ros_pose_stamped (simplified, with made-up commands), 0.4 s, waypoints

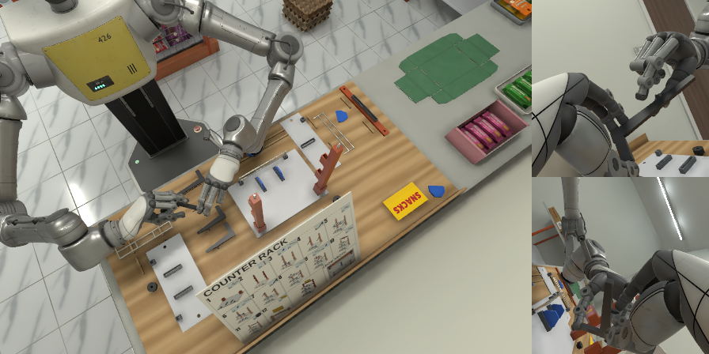R 613 -18 985, 30 75 -59, -37 66 65, 14, tips 15 29 135, 16 71 136, 7 48 80, -11 44 72. L 632 39 951, 38 -68 -63, -56 37 -74, 45, tips 13 -17 134, 25 -79 135, 7 -78 135, -11 -47 60. Base. Camera 920 67 1701, -33 19 -92, 54 84 -2
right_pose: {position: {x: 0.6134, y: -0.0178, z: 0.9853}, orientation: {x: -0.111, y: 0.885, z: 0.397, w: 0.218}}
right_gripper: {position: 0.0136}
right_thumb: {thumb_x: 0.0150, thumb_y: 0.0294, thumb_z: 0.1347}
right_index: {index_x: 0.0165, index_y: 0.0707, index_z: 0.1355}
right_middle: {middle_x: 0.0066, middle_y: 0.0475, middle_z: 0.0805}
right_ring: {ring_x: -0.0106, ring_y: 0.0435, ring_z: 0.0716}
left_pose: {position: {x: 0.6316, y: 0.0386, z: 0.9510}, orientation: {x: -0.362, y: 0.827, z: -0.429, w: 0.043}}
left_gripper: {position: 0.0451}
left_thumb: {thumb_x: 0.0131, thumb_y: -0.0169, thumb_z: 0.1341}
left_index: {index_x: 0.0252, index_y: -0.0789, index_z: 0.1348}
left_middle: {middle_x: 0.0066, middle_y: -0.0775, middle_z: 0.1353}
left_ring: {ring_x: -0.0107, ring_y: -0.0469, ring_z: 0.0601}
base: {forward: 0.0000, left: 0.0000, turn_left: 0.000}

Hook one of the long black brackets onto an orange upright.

right_pose: {position: {x: 0.6221, y: 0.0037, z: 0.9695}, orientation: {x: -0.125, y: 0.883, z: 0.397, w: 0.215}}
right_gripper: {position: 0.0138}
right_thumb: {thumb_x: 0.0152, thumb_y: 0.0292, thumb_z: 0.1347}
right_index: {index_x: 0.0161, index_y: 0.0713, index_z: 0.1356}
right_middle: {middle_x: 0.0065, middle_y: 0.0474, middle_z: 0.0806}
right_ring: {ring_x: -0.0107, ring_y: 0.0439, ring_z: 0.0715}
left_pose: {position: {x: 0.6320, y: 0.0392, z: 0.9508}, orientation: {x: -0.362, y: 0.827, z: -0.429, w: 0.042}}
left_gripper: {position: 0.0306}
left_thumb: {thumb_x: 0.0121, thumb_y: -0.0389, thumb_z: 0.1301}
left_index: {index_x: 0.0244, index_y: -0.0694, index_z: 0.1330}
left_middle: {middle_x: 0.0062, middle_y: -0.0669, middle_z: 0.1323}
left_ring: {ring_x: -0.0106, ring_y: -0.0463, ring_z: 0.0602}
